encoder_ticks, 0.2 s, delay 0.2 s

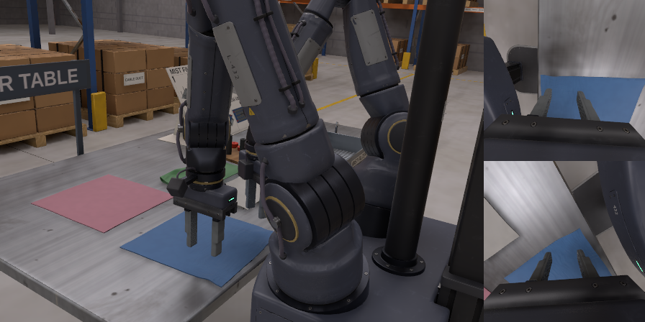R joints -34 31 -2 130 -30 33 -2, 296 -61 61, 0 0 -100, -88 48 0, 47. L joints -21 23 -4 136 -35 32 -41, 290 140 62, -1 0 -100, 100 0 -1, 46. Torso joints 540. Base. Camera -159 743 491, 50 -80 -33, -84 -54 5
1663,2406,2024,3523,1710,2427,2020,47,1810,2307,2006,3600,1652,2415,1582,46,540,0,0,2048

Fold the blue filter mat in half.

1735,2407,2091,3440,1709,2512,1817,50,1833,2313,2033,3511,1697,2487,1522,52,540,0,0,2048
